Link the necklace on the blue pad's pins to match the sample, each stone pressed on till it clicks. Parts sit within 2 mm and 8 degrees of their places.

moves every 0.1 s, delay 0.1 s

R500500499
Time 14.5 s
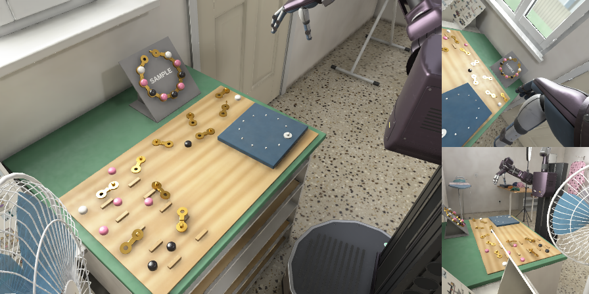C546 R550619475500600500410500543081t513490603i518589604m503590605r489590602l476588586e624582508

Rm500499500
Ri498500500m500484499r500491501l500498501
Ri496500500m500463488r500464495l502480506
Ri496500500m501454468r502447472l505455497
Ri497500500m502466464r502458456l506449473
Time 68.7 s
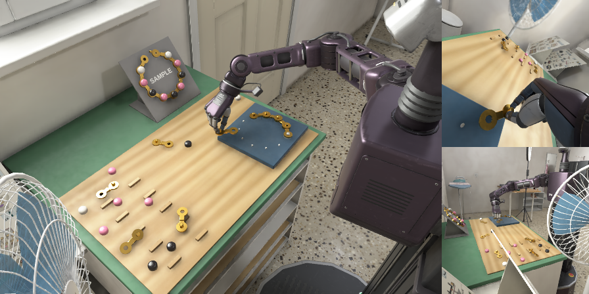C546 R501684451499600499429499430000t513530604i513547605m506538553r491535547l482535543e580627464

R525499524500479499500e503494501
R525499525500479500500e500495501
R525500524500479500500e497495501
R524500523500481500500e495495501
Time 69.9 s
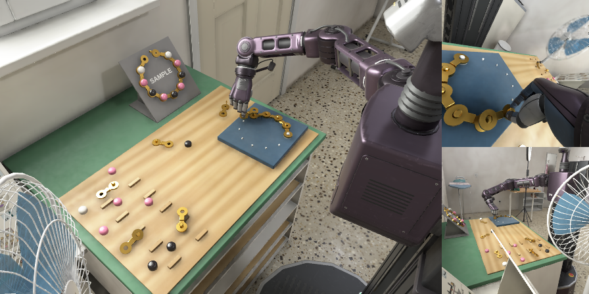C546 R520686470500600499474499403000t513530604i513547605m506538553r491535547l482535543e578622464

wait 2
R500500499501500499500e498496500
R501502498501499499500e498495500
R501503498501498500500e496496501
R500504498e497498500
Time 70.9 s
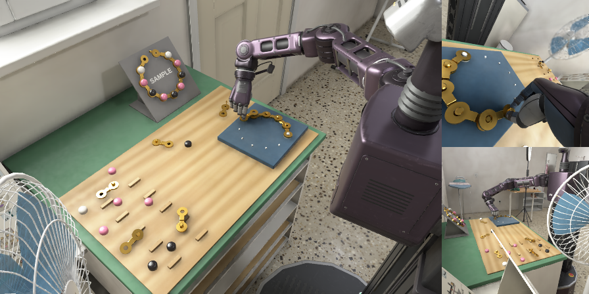C546 R520688470500600500476500403000t513530604i513547605m506538553r491535547l482535543e577621464

R500505499
R500505499
R501504499
hold
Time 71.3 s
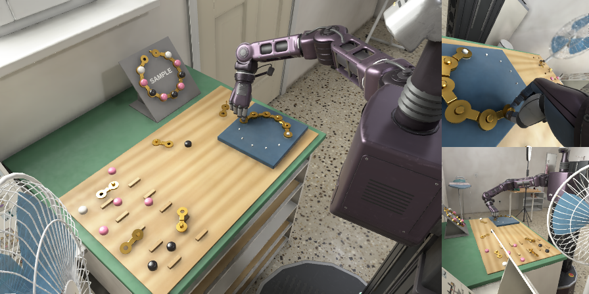C546 R520690470500600500476500403000t513530604i513547605m506538553r491535547l482535543e576622464

hold
Rt500507498i501493498r500501500
R500499499t500502499i500498499
R500494499t500499500i500501500r500499500
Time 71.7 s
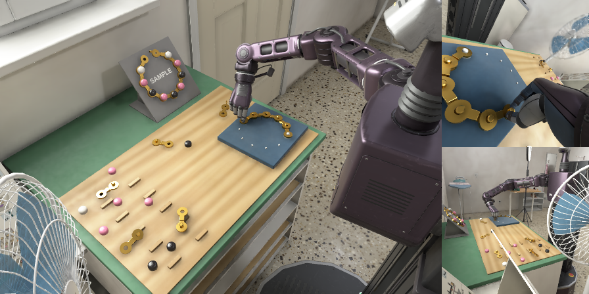C546 R520691470500600500476500403001t513529604i513548605m506538553r491536547l482535543e576622464

R500487499t500497500i499503500r500499500
R500480499t500497500i499504500
R501476499i500503500e503485504
R501482499i500503500m500499503r500500501l500499503e501487503
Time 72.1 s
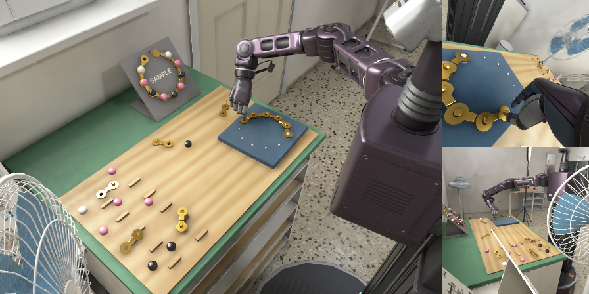C546 R520686470500600501476501403006t512526604i513551605m506538553r491535547l482535543e577621465

R500490499t500499500i500503500r500499505e500490501
Rt500499500m500499506l501499505
Rl500500503
Rm499501503r500500502l500500502
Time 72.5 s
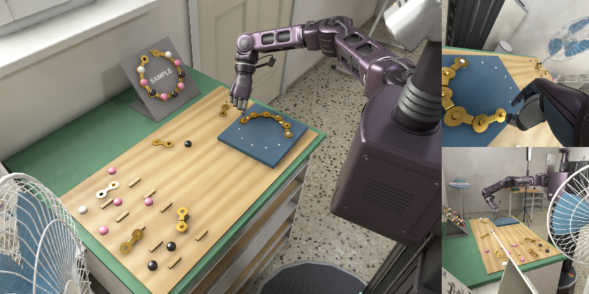C546 R520682470500600500476500403008t512525604i513554605m506536559r491534552l482534547e578616465

Rt500499500m499500502r500500502l500500501
Rm500500502l500500501
Rm500500502r500500502 B500503498
Rm500500502 B501513494
Rl501500501 B503527487
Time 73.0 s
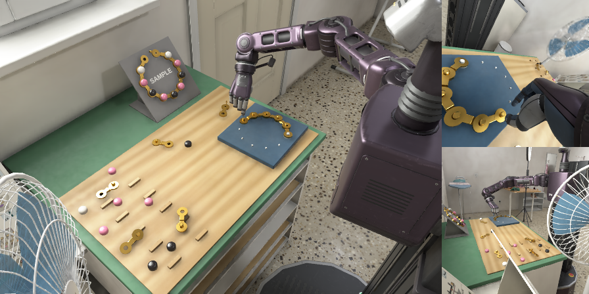C546 R520682470500600500476500403009t512524604i513555605m505537561r491534554l481534549e578616465

R499498496500500499500r500500501 B505541480
R498498496 B507552475
Rl500499501 B508559471
B508562469
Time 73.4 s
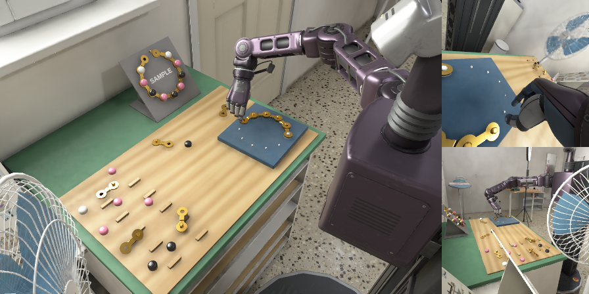C546 R516682459501600500470500405009t512524604i513555605m505536562r491534555l482534549e572616447

B508559471
B507555473
B506546477
B504534483
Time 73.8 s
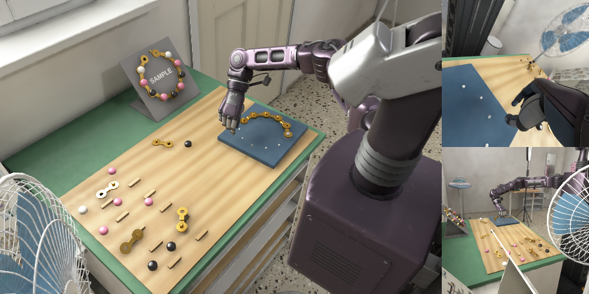C546 R510682445501600500462500408009t512524604i513555605m505536562r491534556l482533550e566617430

B503520490
hold
hold
hold
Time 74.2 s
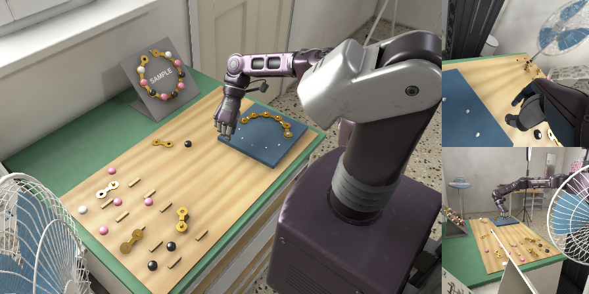C546 R508682441501600500459500409009t512524604i513555605m505536562r491534556l482533550e564617426

hold
hold
hold
hold
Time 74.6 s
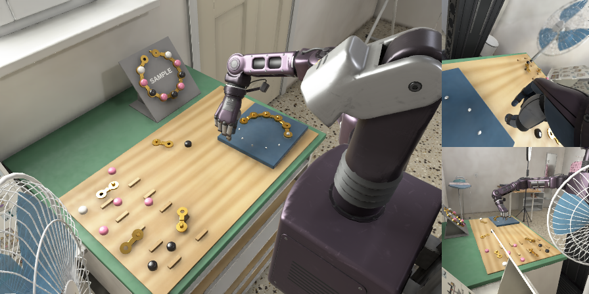C546 R509682441501600500459500409009t512524604i513555605m505536562r491534556l482533550e564617426

R498499499500502500500
R496499499500505500500
R492499500500509500500
R488500501500513500500
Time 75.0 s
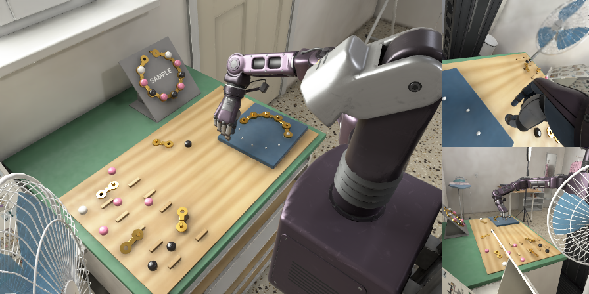C546 R508682441501600500457500410009t512524604i513555605m505536562r491534556l482533550e564617426

R484500501500517500500
R482499501501520500500
R482499501501521500500
R482499502500522501500
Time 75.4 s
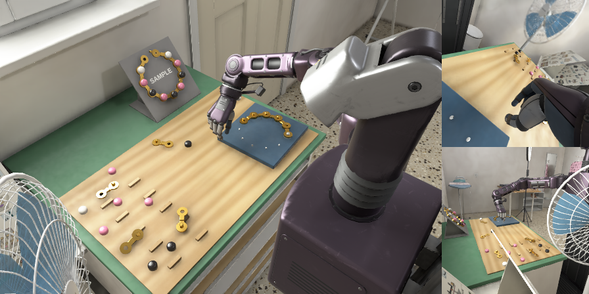C546 R502682442501600500439500421009t512524604i513555605m505536562r491534556l482533550e564617426

R481499502500521501500
R481499502500521500500e499494500
R481499501501521500500
R482499501501521500500
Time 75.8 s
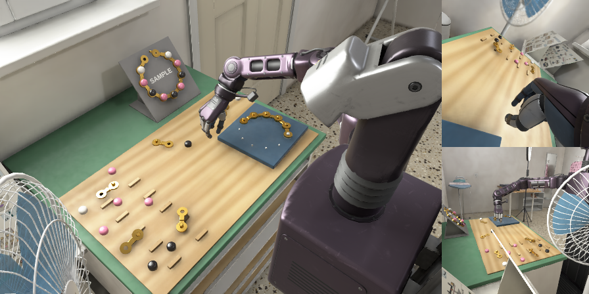C546 R494682443501600499417501445009t512524604i513555605m505536562r491534556l482533550e564615426

R482499501501521500500
R481499502500521501500
R481499501500521501500
R481499502500522500500
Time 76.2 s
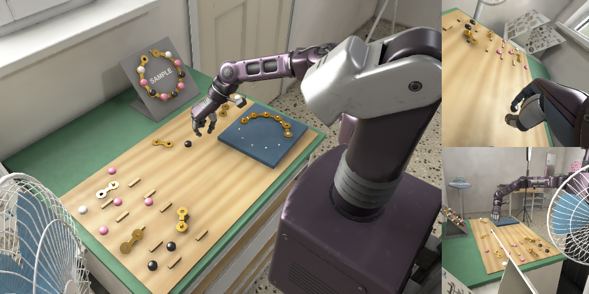C546 R488682444501600499406501467009t512524604i513555605m505536562r491534556l482533550e563614426

R481499501501522500500
R481499501501521500500e485484500
R482499501501521501500e482483499
R482499502500521500500e481486498
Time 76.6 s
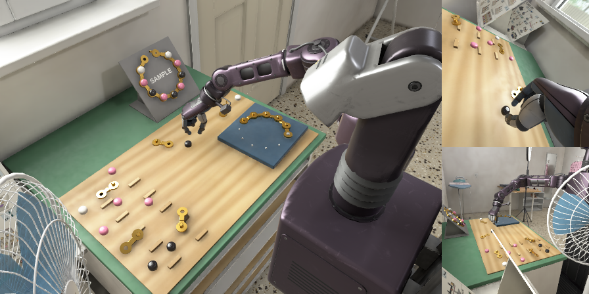C546 R479682445501600500400501499009t512524604i513555605m505536562r491534556l482533550e557608426

R482499501500521500500e482489497
R481499502500521500500e481491496
R480498502501522501500e481494496
R481499501501522500500e483500496
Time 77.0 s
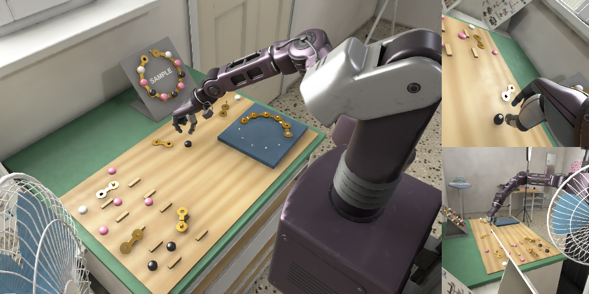C546 R473682446501600499403501523009t512524604i513555605m505536562r491534556l482533550e551605425

R481499501500522500500e485509497
R481499502500522500500e484510496
R481500503500522500500
R481500502501522500500
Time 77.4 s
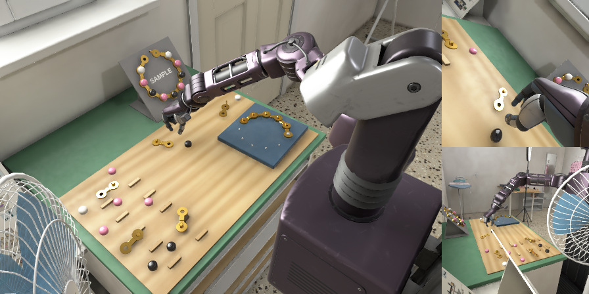C546 R465682447501600499416501554009t512524604i513555605m505536562r491534556l482533550e542608423

R481499501501522501500
R482499501501522501500
R482500501501521500500
R481501501500520500500
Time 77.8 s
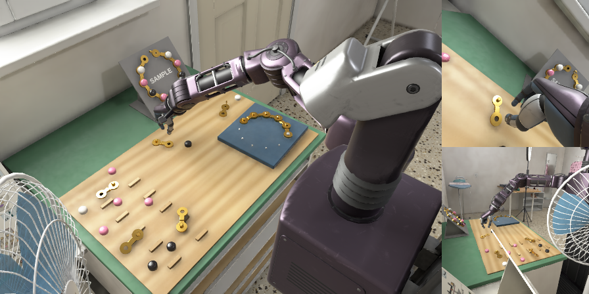C546 R457682448500600499435500576009t512524604i513555605m505536562r491534556l482533550e532610419

R483505501500519500500
R485508501501517500500
R489511500501512500500
R493514499501508500500
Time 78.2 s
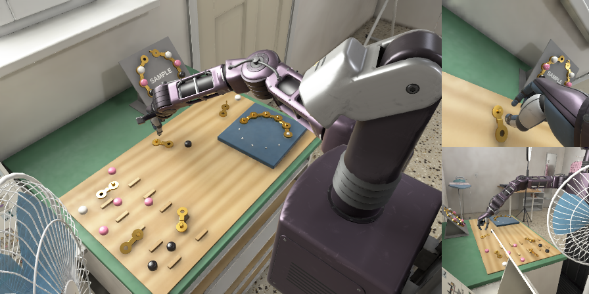C546 R452684449500600499453500589009t512524604i513555605m505536562r491534556l482533550e524613415

R497514499
R499512499
R500509499
R500505499
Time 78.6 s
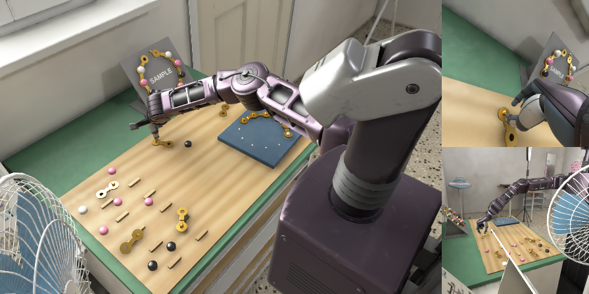C546 R450690449500600500460500592009t512524604i513555605m505536562r491534556l482533550e520619411

hold
hold
hold
R500502500
R500505500e496503497
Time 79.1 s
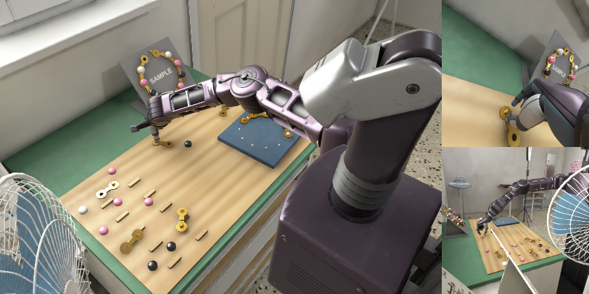C546 R450691449500600500460500592009t512524604i513555605m505536562r491534556l482533550e520619411

R500508500e495504496
R500508499t500503500i500496500
R500506499
Ri500496500
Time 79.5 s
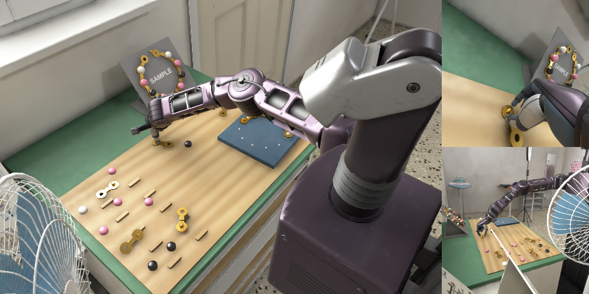C546 R449694449500600500460500592008t512525604i513554605m505536562r491534556l482533550e518621410

R500500499t500503500i500496500
Ri500496500
Rt500503500i500496500
Rt500503501i500499500
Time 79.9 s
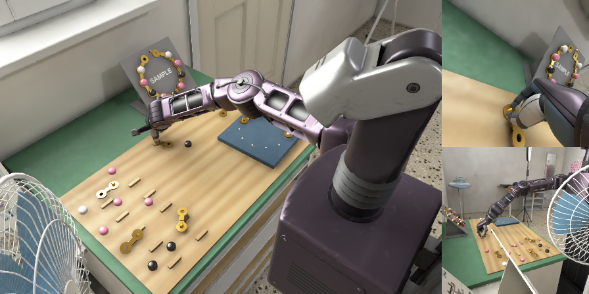C546 R449695449500600500460500592002t513528604i513549605m505536562r491534556l482533550e518622410

Rt500501500i500497499
R500497499t500505498i501492497m500500498r500500499l501500499
R500491499t501510496i502488495m500500497r500500497l501500498
R502481499i502490496
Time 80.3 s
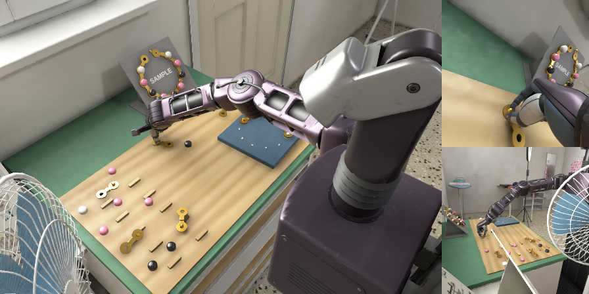C546 R449694449500600500460500592001t512529604i513547605m505537561r491534555l482533550e518621410

R504473500500498500500m500500497l501500498
R509474501500494500500t501509497i501493498r500500498l501500498
R515482501500490500500t501505498i500496499m500500497r500500498
R522492502499486500500t501504499i500497499r500500498l500500498
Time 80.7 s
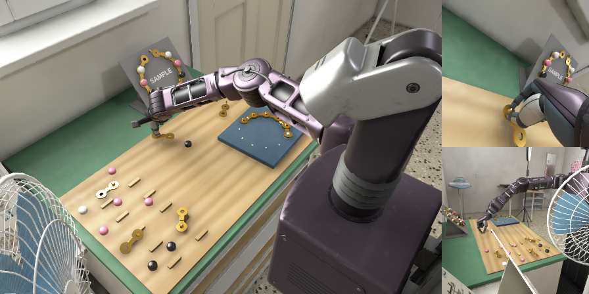C546 R452685450500600500455500589000t512530604i514547605m505537558r492534552l483533547e525614415

R527497503499483500500i501496499m500500498r500501498
R530499504500481500500i501495499l500501499
R531499504500480500500i500496499l500501500e537491515
R532499504500480500500m500500501e536491513
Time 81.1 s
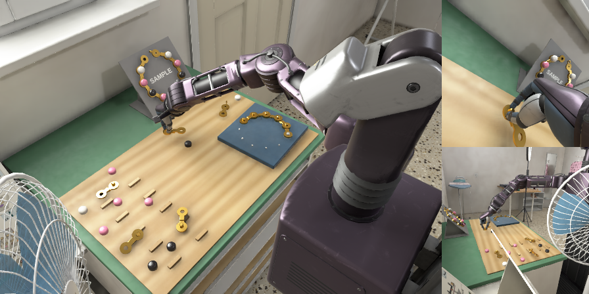C546 R462684452500600500436500577001t512529604i514547606m505537556r492534550l482533545e539610422

R532499503499480500500t502506498i501495498e536495511
R532500503499480500500t501505499i500496499e537501509
R532500503500480500500t501506498i501495498e537503507
R531500503500480500500t501504499i501496499m500500499
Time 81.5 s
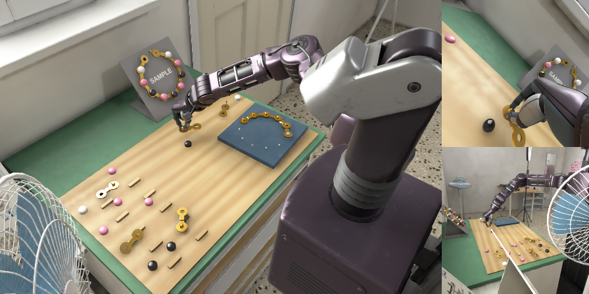C546 R475684453500600500418500557001t513529604i513548606m505537557r492534550l482534546e554609426

R531499504500480500500t501505499
R531499504500480500500t500504499
R532499504500479500500t500505498i500495498
R532499503500479499500t501506498i501494498
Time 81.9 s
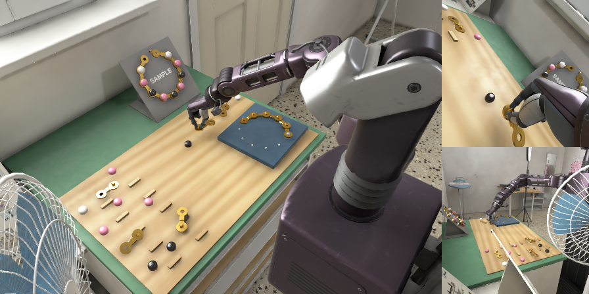C546 R485684455500600500407500536001t513529604i514548606m505537556r492534550l482534546e563610427

R531499503500479500500i500495498
R531499503500479500500t501504499i500497499
R531500504500480500500
R531500504500480500500
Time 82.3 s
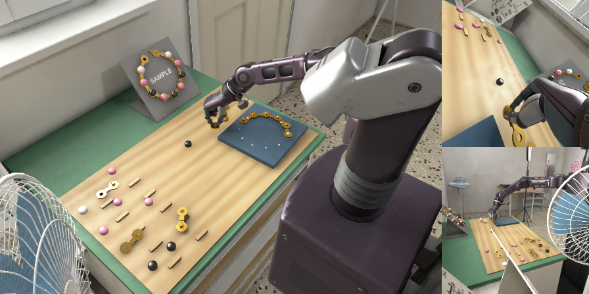C546 R499684457500600500400500506001t513529604i513547605m505537556r492534550l482534546e575616426

R531500504500479500500
R529499503500480500500m500500501
R527500503500482500500t501505499i501496499
R521501502500486500500
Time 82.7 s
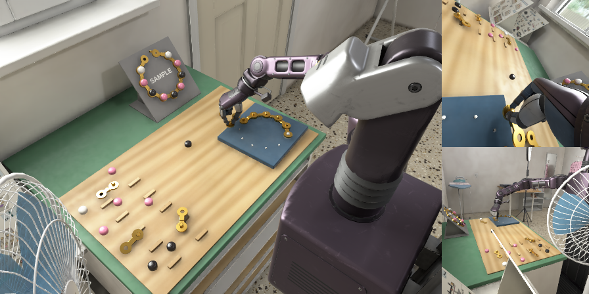C546 R511684459500600499402500479001t513529604i513547605m505537557r492534550l482534546e579619425

R514502501500490500500
R508502500
R503502499500498499500t500504499r500500501
hold
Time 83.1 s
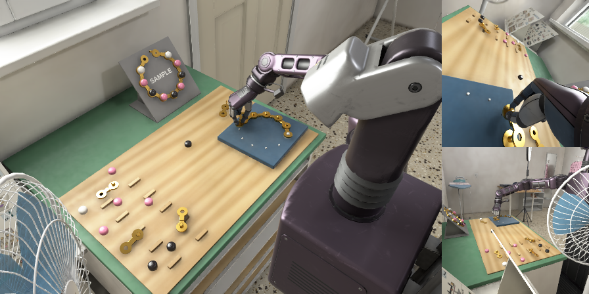C546 R516685460499600499405499468001t513529604i514548606m505537557r492534550l482534546e580620424

hold
R500500499
hold
hold
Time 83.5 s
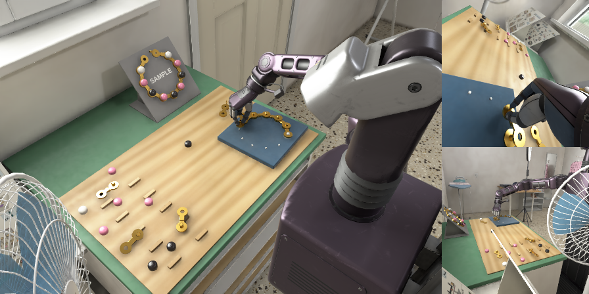C546 R516686460500600499405500468001t513529604i514548606m505537557r492534551l482534546e579620425

hold
R499499499501503500500
R498500498503509501500e511495498
R499501498503511502500
R500503498
